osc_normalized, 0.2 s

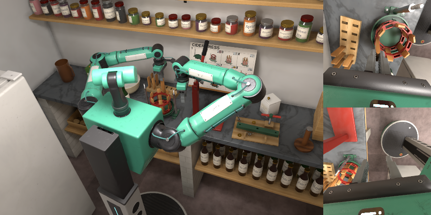R 380 -144 360, -1 0 -100, -95 -31 1, 42. L 612 144 244, 1 -1 -100, -99 -10 -1, 8. Base. Camera -611 -712 1341, 60 44 -67, 50 -86 -11

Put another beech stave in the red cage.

[0.000, 0.000, 0.000, 0.000, 0.000, 0.000, 0.25, 0.001, 0.002, -0.124, 0.000, 0.000, 0.000, 1.00, 0.000, 0.000, 0.000]
